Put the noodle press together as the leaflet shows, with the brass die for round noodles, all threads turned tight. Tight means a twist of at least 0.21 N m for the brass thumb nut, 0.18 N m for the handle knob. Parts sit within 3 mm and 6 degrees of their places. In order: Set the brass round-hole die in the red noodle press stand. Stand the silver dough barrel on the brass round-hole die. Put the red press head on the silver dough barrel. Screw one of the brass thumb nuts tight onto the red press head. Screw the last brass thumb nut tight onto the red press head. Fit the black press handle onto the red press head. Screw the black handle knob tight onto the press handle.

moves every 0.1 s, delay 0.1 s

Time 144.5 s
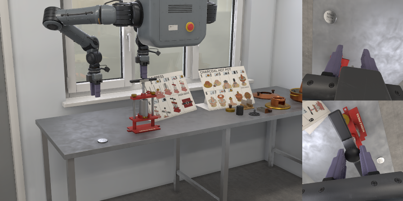C515 R490613817501600500503500400031e539515862 L423634787500600500444500583042e382524740

R498501500501537501508e497493498
R498501501501517501500
R498501501500506501500
hold
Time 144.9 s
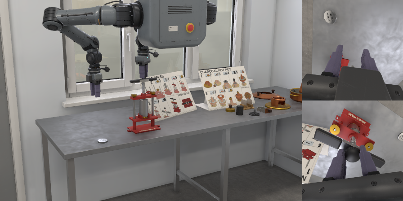C515 R490613817500600500458501409038e538514862 L423634787500600500444500583042e382524740

hold
hold
hold
hold
R500500500500475500500
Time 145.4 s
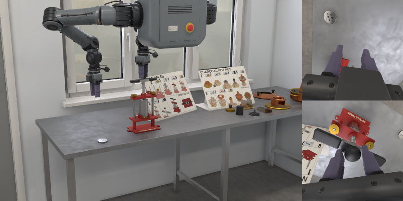C515 R490613817500600500457500410039e538514862 L423634787500600500444500583042e382524740

R500500500500450499500e494487496
R500500500500441499500
R500500500500441500500
R501500499500441500500e496486496
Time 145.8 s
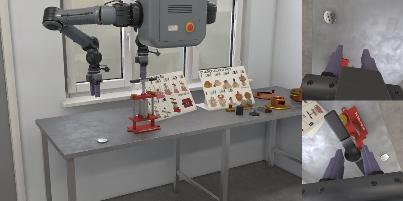C515 R490613817500600500537500407039e536509861 L423634787500600500444500583042e382524740

R501500499500441500500
R500499500500441500500
R500499500500441500500e495486494
R500500500500441500500
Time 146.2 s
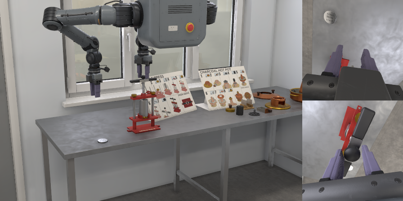C515 R490613817500600501595500470039e534503858 L423634787500600500444500583042e382524740

R500500500500441499500e493485492
R500500500500441499500
R499500500500441500500e494484491
R500500500499441500500
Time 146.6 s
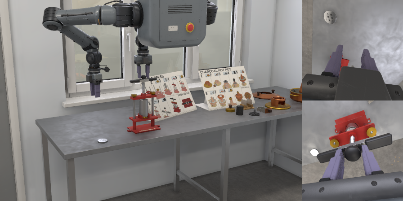C515 R490613817500600501583499556039e531496855 L423634787500600500444500583042e382524740

R501500500499440499500
R500500500500441500500e493485490
R499500500500441500500
R500499500500441500500
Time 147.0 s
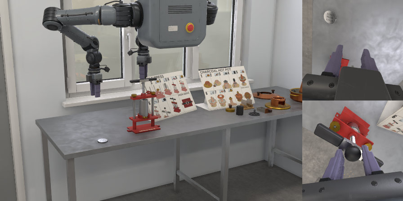C515 R490613817500600501508499600039e528490850 L423634787500600500444500583042e382524740

R500500500499441500500e494486488
R500500500500441500500
R500499500500441500500e496492492
R500500500500441499500e499497498
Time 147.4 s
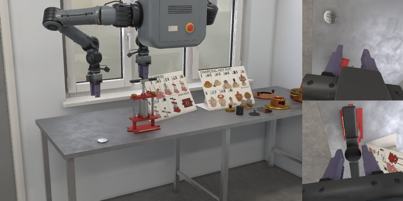C515 R490613816500600501427500569039e526485846 L423634787500600500444500583042e382524740

R500500500500441499500e500501501
R500500500500440500500e500500500
R500500500499444500481
R500500500500463499500
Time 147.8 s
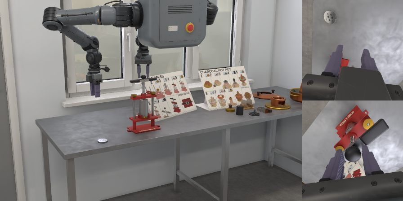C515 R490613816500600500401500488039e526484845 L423634787500600500444500583042e382524740

R500500500500483500500
R500500500500494500500
hold
hold
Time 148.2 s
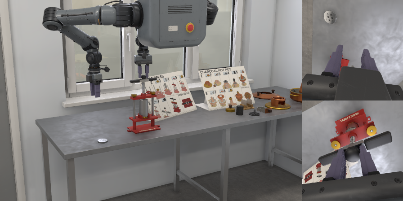C515 R490613816500600501404500472031e525483844 L423634787500600500444500583042e382524740

hold
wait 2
R500500501500525500500
R500500501500550500500
R500500501500559500500e507512512
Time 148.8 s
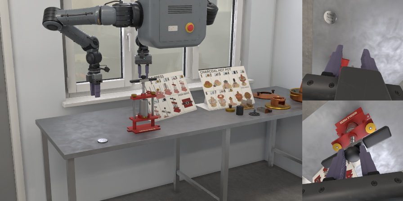C515 R490613816500600500400500509031e526486847 L423634787500600500444500583042e382524740

R500500501500559500500
R500500501500559500500
R500500501500559500500
R501500501501560500500e507513511
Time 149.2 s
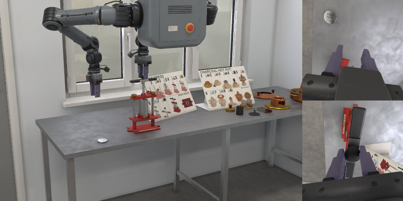C515 R489613817501600500444500583031e530492852 L423634787500600500444500583042e382524740

R501500501501559500500
R501500501501559501500
R501500501501559501500e506512508
R501500500501559500500
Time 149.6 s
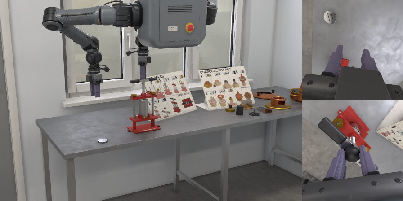C515 R489613817500600500530500595031e533498856 L423634787500600500444500583042e382524740

R501500500500559500500
R501500500500560500500e505513506
R501500500500559500500
R501500500500559500500
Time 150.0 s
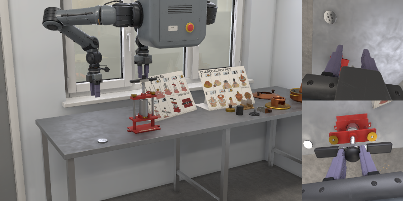C515 R490613817500600500593500536031e535504859 L423634787500600500444500583042e382524740

R500500499500559500500e503513504
R500499499500559500500
R500499499500560500500
R500499500500560500500e504512503
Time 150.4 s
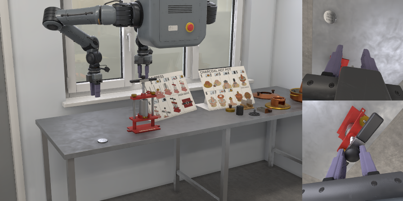C515 R490613817500600501586500449031e537511861 L423634787500600500444500583042e382524740

R500499500500559500500
R499499500500559500500
R499499500500559500500e500501500
R499499500501559501500e498494499
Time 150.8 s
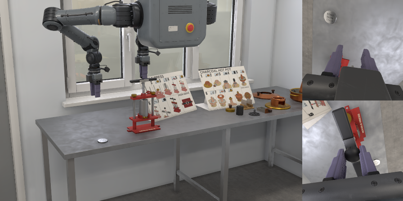C515 R490613817501600500514500401030e538514862 L423634787500600500444500583042e382524740

R499499500501555501510
R499499500500538500509
R499499501500518500500
hold
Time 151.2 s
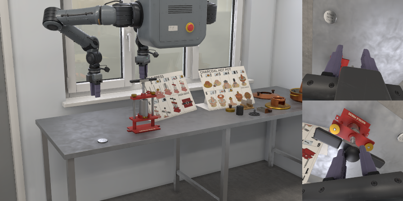C515 R490613817501600500458500409032e539516862 L423634787500600500444500583042e382524740

hold
hold
hold
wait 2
R500500499500476500500e497493498
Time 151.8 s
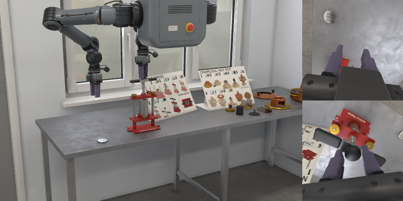C515 R490613817501600500458500409040e539516862 L423634787500600500444500583042e382524740

R500500499500451500500
R500500500500441500500e495486496
R501500500500441500500
R500500500500441500500
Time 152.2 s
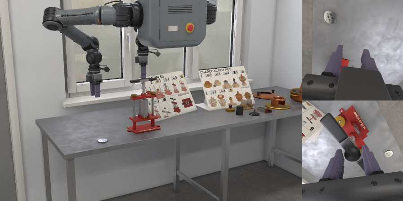C515 R490613817500600500526500403040e537510861 L423634787500600500444500583042e382524740

R500500499500441500500e495486495
R500500500500441500500
R500500500500441499500
R500500500500441499500e494485494
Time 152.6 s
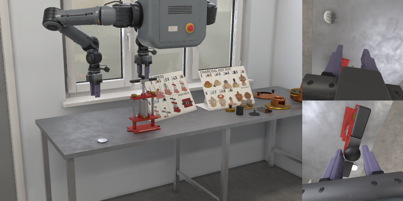C515 R490613817500600501592500460040e535505859 L423634787500600500444500583042e382524740

R500500500500441500500
R501500500500441500500e495484493
R501500500500441500500
R499500500500441500500
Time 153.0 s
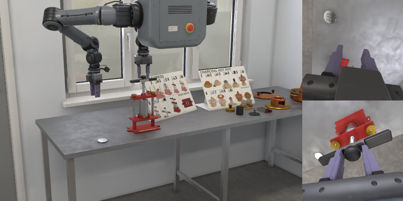C515 R490613817500600501589499546040e532498856 L423634787500600500444500583042e382524740

R499500500500440499500e493484491
R500500500500441499500
R500500500499441500500
R500500500499441500500e494486490
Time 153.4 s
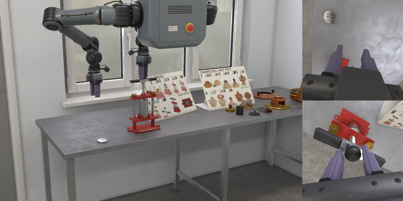C515 R490614816500600501519499598040e530492852 L423634787500600500444500583042e382524740

R500500500500441500500
R500500500500441500500
R500500500500441499500e493487488
R500499500500441499500e495490491
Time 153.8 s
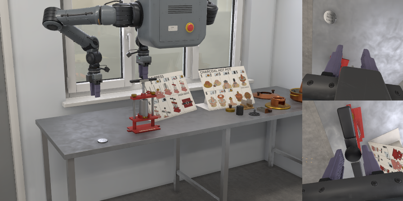C515 R490614817500600501435500576040e526486847 L423634787500600500444500583042e382524740

R500500500500441500500e498496496
R500500500499441500500e500499499
R500500500499444499480e501501501
R500500500500463500500
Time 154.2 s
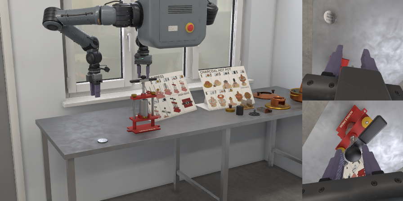C515 R490614817500600500400500498040e526485846 L423634787500600500444500583042e382524740

R500500500500483500500
hold
R500500500500499500500
hold
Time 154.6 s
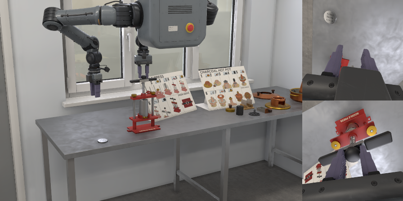C515 R490614816500600500404500473031e526485846 L423634787500600500444500583042e382524740

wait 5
R500500501
hold
hold
R499500501500525500500
R499500501500550500500
R500500501500558500500
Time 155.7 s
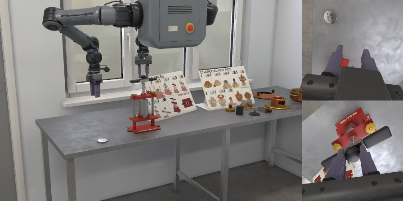C515 R490614816500600500400500509031e527488848 L423634787500600500444500583042e382524740

R500500501501558500500
R500500501501559500500e506514511
R500500501500560501500
R500500501500560501500e506512508
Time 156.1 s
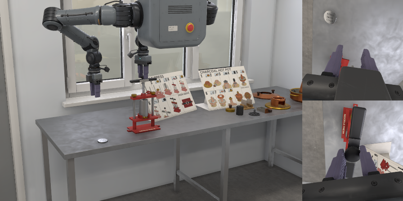C515 R489614817500600500445500583031e531494854 L423634787500600500444500583042e382524740

R500500501501559500500
R500500501501559500500
R501500501501559500500
R501500501501559500500
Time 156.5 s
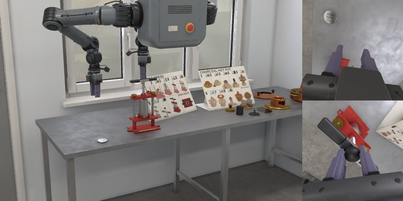C515 R489614817500600500531500595031e533501857 L423634787500600500444500583042e382524740

R500500500501559500500e504513506
R500500500501559500500
R500500500501559500500e504512505
R500500500501559500500
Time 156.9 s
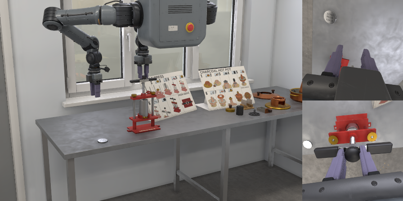C515 R490614817500600500593499536031e536507860 L423634787500600500444500583042e382524740

R500500500500559500500e503512503
R500500500500559501500
R500500500500559501500
R499500500500559501500e504511503
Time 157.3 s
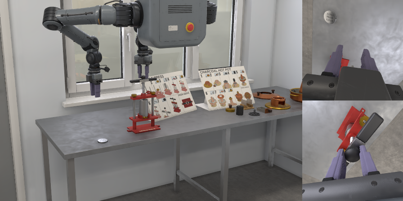C515 R490614817501600500586500450031e538513862 L423634787500600500444500583042e382524740

R499500500500560501500e501506500
R499500500501560501500e499499499
R499500500501559501500
R499500500501559501500e502507502
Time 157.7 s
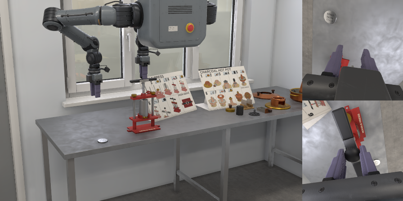C515 R490614817501600500515500401031e538515862 L423634787500600500444500583042e382525740

R499500500501556501510
R499500501500537500508
R499500501500517500500
R499500501501506501500
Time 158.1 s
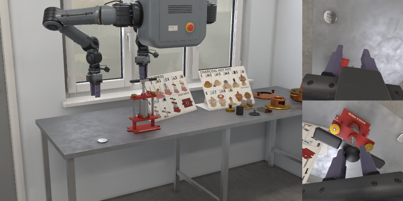C515 R490614817501600500459500409038e539518863 L423634787500600500444500583042e382524740

hold
hold
hold
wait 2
R500500500500475499500
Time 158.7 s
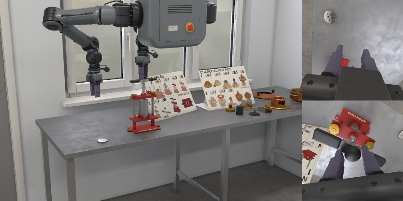C515 R490614817500600501457501410039e539518863 L423634787500600500444500583042e382524740

R500500500500450499500e496488498
R500499500500442500500
R500499499499441500500e497487497
R500500499500441499500
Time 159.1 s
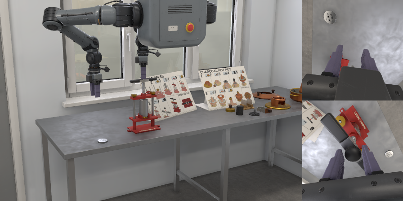C515 R490614817500600501526501403039e538513862 L423634787500600500444500583042e382524740

R500500500500441500500e494485495
R500500500500441500500
R500500500500441500500
R500500499499441499500e495487495
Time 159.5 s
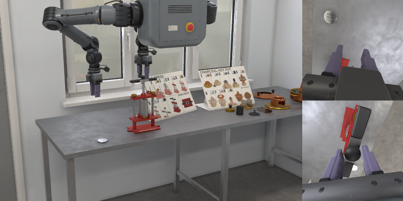C515 R490614817500600501591500459039e535507860 L423634787500600500444500583042e382524740

R500499500500440499500
R499500501500441500500
R500500500499441500500e495486493
R500500500500441500500
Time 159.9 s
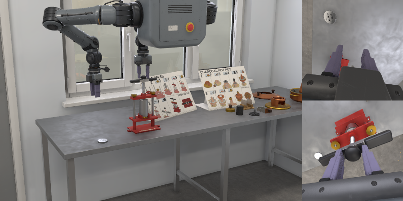C515 R489614817500600501589499546039e533501857 L423634787500600500444500583042e382524740

R500500500500441500500
R500500500500441500500e494485491
R500499500500441500500
R500500500500440499500
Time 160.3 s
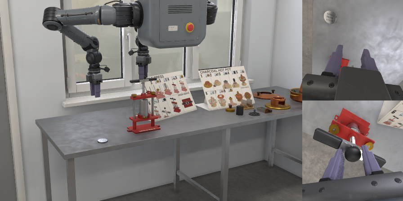C515 R490614817500600501520499598039e530494853 L423634787500600500444500583042e382524740

R500500500499441499500e493485489
R500500500499441500500
R501500500500441500500
R500500500500441500500
